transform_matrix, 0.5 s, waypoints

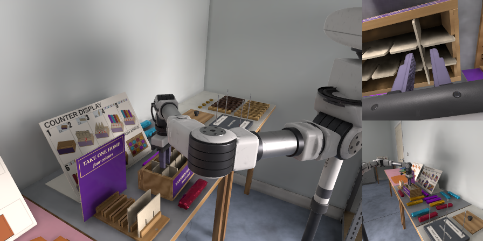R 687 -204 112, 0 1 -100, 44 90 0, 24. Base. Camera 641 597 633, -1 -91 -40, -100 -1 3
matrix: -0.900 0.436 -0.004 0.687 0.436 0.900 0.006 -0.204 0.006 0.003 -1.000 0.112; gripper: 0.024
base: 0.000 0.000 0.000

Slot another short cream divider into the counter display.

matrix: -0.985 0.171 -0.004 0.700 0.171 0.985 0.004 -0.170 0.005 0.004 -1.000 0.137
